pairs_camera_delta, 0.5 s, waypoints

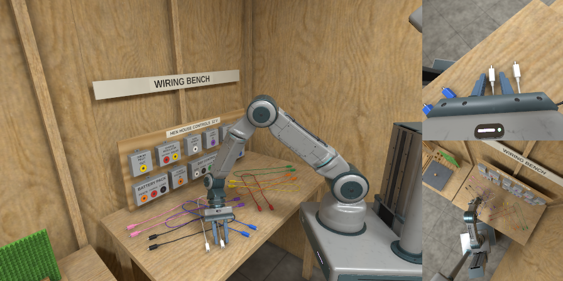R 39 381 895, 12 95 -28, -99 9 -12, 30. Base. Camera 658, -5 -95 -31

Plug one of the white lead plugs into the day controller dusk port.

position x=+0 y=+3 z=-2 | base forward=+0 left=+0 turn_left=+0.0
